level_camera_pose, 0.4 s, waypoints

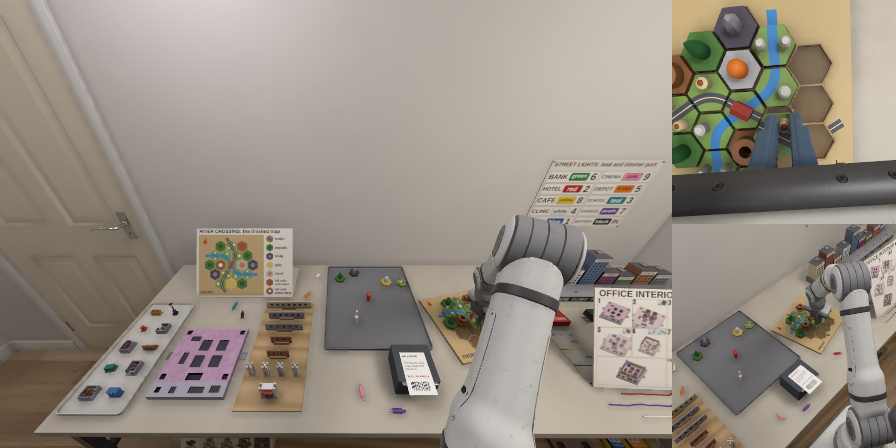R 525 693 520, 28 96 7, 23 0 -97, 11. Base. Camera 770, 0 50 87, 100 0 0
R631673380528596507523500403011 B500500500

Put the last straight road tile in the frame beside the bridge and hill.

R631678380529595507523500403000
